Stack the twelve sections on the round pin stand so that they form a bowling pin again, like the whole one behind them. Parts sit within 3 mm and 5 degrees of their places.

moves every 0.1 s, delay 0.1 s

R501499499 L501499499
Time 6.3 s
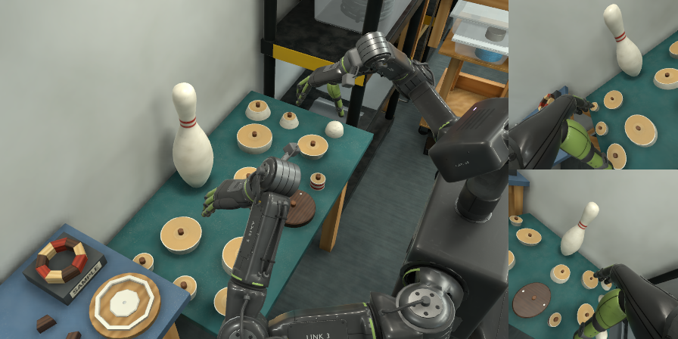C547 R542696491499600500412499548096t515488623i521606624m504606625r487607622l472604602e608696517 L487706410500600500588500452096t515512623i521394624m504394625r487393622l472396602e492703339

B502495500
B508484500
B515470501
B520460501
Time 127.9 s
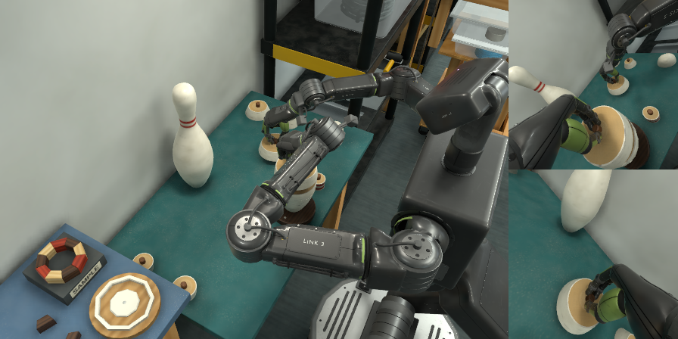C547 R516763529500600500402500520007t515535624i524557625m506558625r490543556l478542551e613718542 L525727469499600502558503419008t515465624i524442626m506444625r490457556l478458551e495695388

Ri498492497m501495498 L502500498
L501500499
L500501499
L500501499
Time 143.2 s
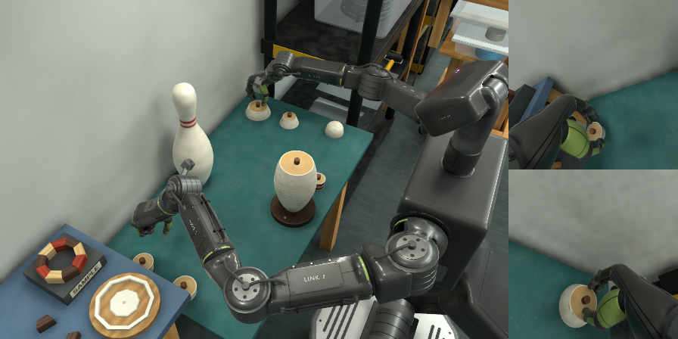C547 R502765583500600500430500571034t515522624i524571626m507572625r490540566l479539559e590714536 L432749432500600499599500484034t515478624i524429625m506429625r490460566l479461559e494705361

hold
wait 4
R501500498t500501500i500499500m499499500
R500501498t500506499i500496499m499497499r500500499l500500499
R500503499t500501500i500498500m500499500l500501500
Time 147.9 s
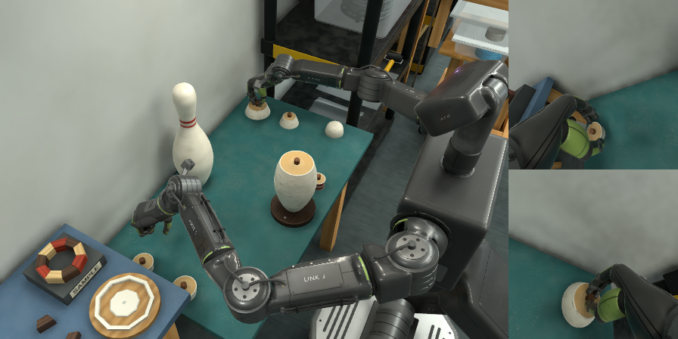C547 R502766582500600500430500571008t515536624i524559625m506559625r490543556l478542551e589714536 L432749432500600499599500484034t515478624i524429625m506429625r490460566l479461559e494705361

R502481498
R503477495
R503473491500499500500
R504472483500496500500
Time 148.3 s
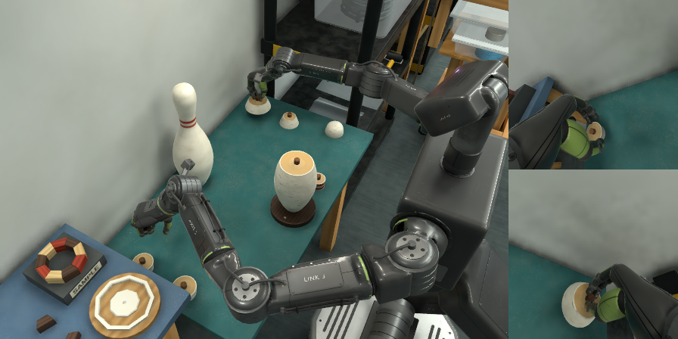C547 R502759582500600500430499572008t515536624i524558625m507559625r490543556l478542551e591711537 L432749432500600499599500484034t515478624i524429625m506429625r490460566l479461559e494705361

R505472477500494500500
R507474472500493500500e512498506
R509475468499493500500
R509475467499493499500
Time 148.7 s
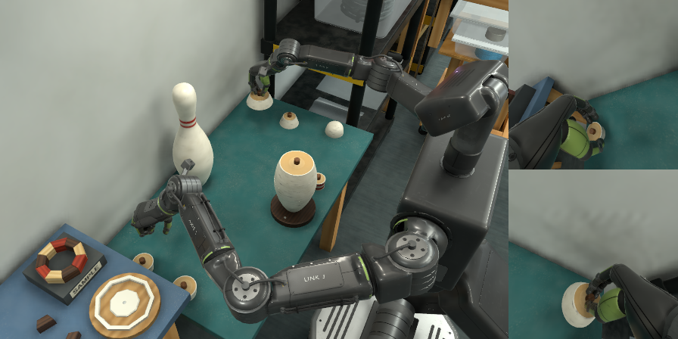C547 R504747572499600501425499566008t515536624i524558625m507559625r490543556l478542551e597709540 L432749432500600499599500484034t515478624i524429625m506429625r490460566l479461559e494705361

R508473466500492499500
R509474464500492500500
R510475463499492500500
R509475464499492500500
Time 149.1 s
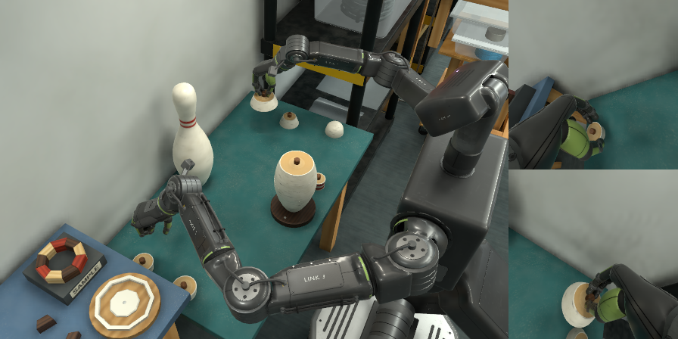C547 R508737557499600501418499557008t515536624i524558625m507559625r490543556l478542551e602706542 L432749432500600499599500484034t515478624i524429625m506429625r490460566l479461559e494705361

R509474466499492500500
R508474465499492499500
R508475465500492499500
R508474464500492500500
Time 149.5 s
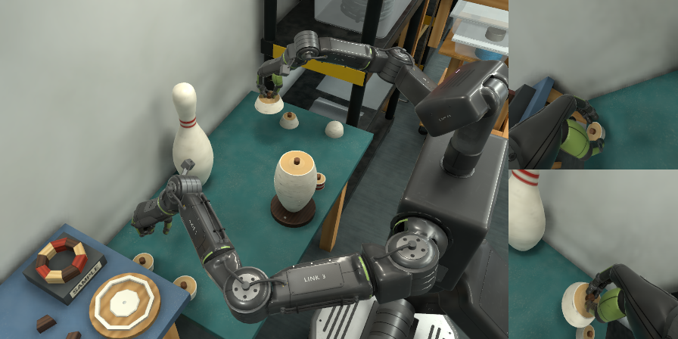C547 R511726542500600500411500547008t515536624i524558625m507559625r490543556l478542551e604703543 L432749432500600499599500484034t515478624i524429625m506429625r490460566l479461559e494705361

R507473464499492500500
R507475464499492500500
R508477465500493500500
R509479464500493500500
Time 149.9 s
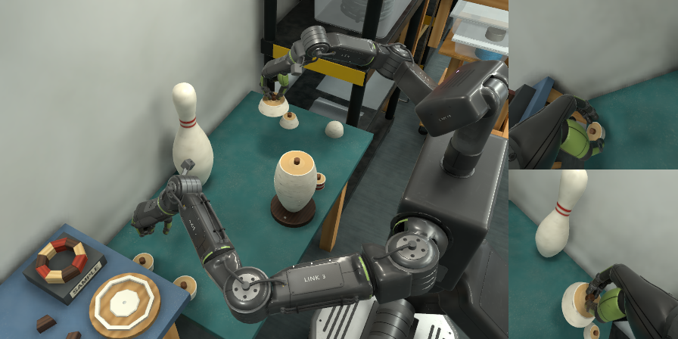C547 R514715526499600500406499535008t515536624i524558625m507559625r490543556l478542551e601699543 L432749432500600499599500484034t515478624i524429625m506429625r490460566l479461559e494705361

R509482462500492499500
R510488462500492499500
R512494461499492500500
R513498460499493500500
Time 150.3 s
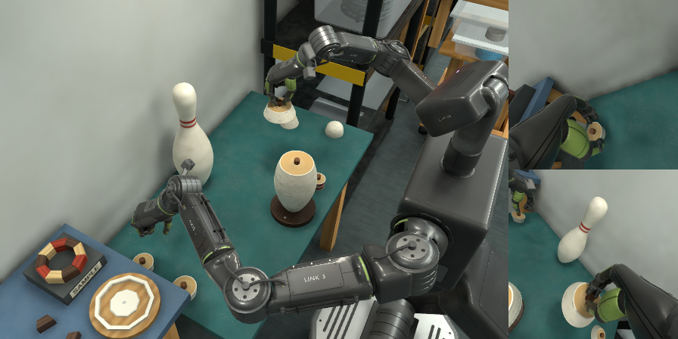C547 R518708510500600501403500524008t515536624i524558625m507559625r490543556l478542551e597695542 L432749432500600499599500484034t515478624i524429625m506429625r490460566l479461559e494705361

R512499461500493500500
R510499462500493500500
R507498465499494500500
R507498467499494500500
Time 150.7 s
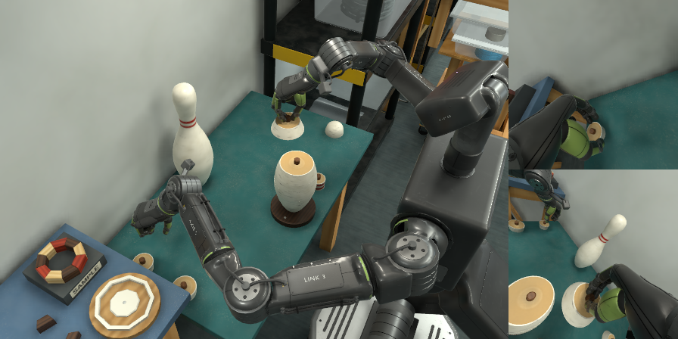C547 R522708493499600500401499514008t515536624i524558625m507559625r490543556l478542551e592694540 L432749432500600499599500484034t515478624i524429625m506429625r490460566l479461559e494705361

R507498470500494500500
R507498473500496500500
R507497476
R506499479500499500500
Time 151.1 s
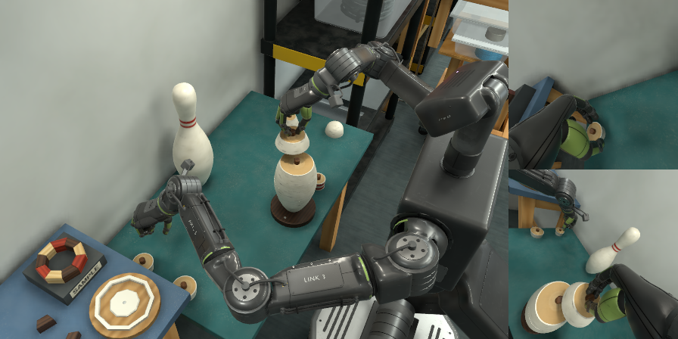C547 R524708479499600500400499506008t515536624i524558625m507559625r490543556l478542551e586693536 L432749432500600500599500484034t515478624i524429625m506429625r490460566l479461559e494705361

R504501482
R504502486
R504504490
R503504494
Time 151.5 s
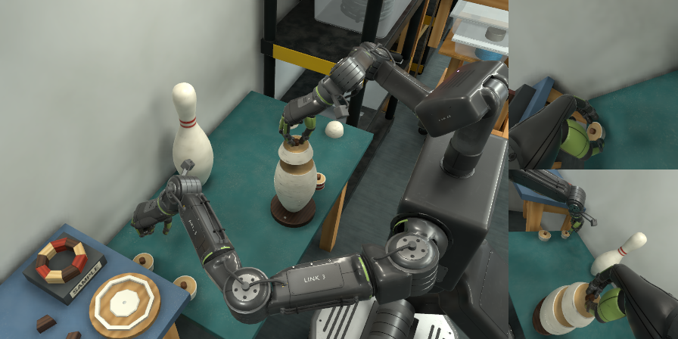C547 R526708471499600500400499505008t515536624i524558625m507559625r490543556l478542551e581691533 L432749432500600500599500484034t515478624i524429625m506429625r490460566l479461559e494705361

R502504497
R501502499
R501501500
hold
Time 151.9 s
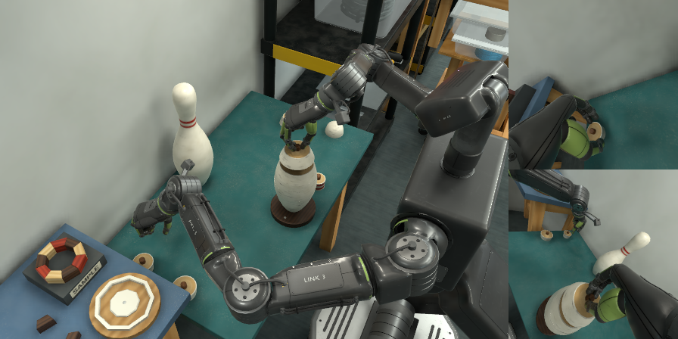C547 R526710469499600500400500505008t515536624i524558625m507559625r490543556l478542551e580692532 L432749432500600500599500484034t515478624i524429625m506429625r490460566l479461559e494705361

hold
hold
R501499500
hold
R501500501
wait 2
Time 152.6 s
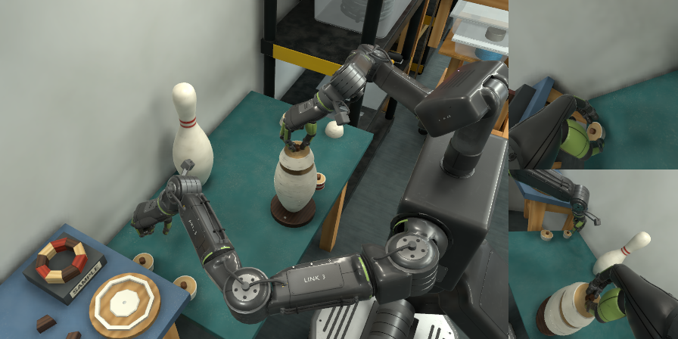C547 R526711469499600500400499505008t515536624i524558625m507559625r490543556l478542551e580693532 L432749432500600500599500484034t515478624i524429625m506429625r490460566l479461559e494705361

hold
R502499500
R503500501
R503500501t502511496
R502500501
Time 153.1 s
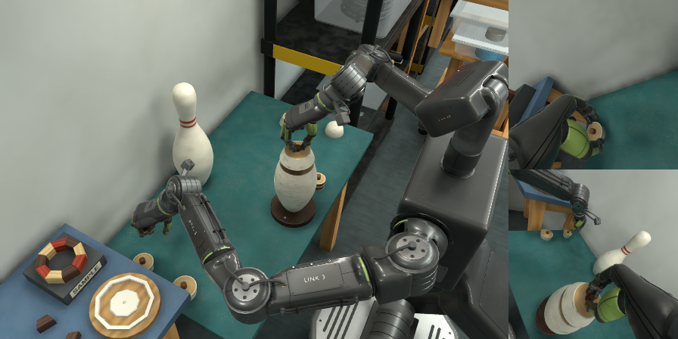C547 R527711470500600500400500505008t515536624i524558625m507559625r490543556l478542551e580693533 L432749432500600500599500484034t515478624i524429625m506429625r490460566l479461559e494705361

R502501500
hold
R501501500
R501501500
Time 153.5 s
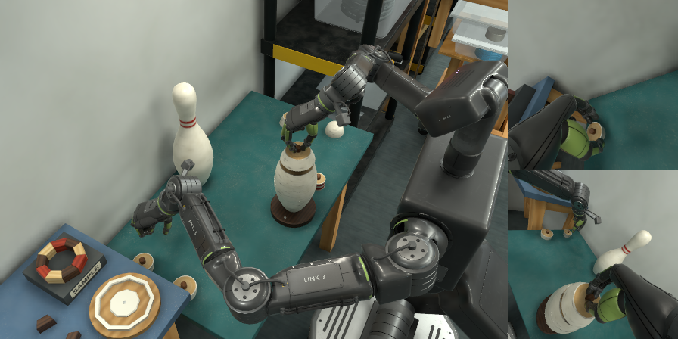C547 R527712470499600500400499505008t516536624i524559625m507559625r490543556l478542551e581693533 L432749432500600500599500484034t515478624i524429625m506429625r490460566l479461559e494705361

R501501500
R501501500
R502502500
R502503500
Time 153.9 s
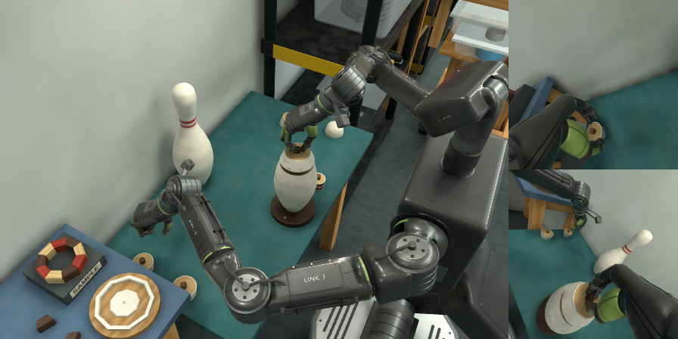C547 R527713470500600500400500505008t516536624i524559625m507559625r490543556l478542551e581694533 L432749432500600500599500484034t515478624i524429625m506429625r490460566l479461559e494705361

R501503500
R501502500
R501501500
R501501500
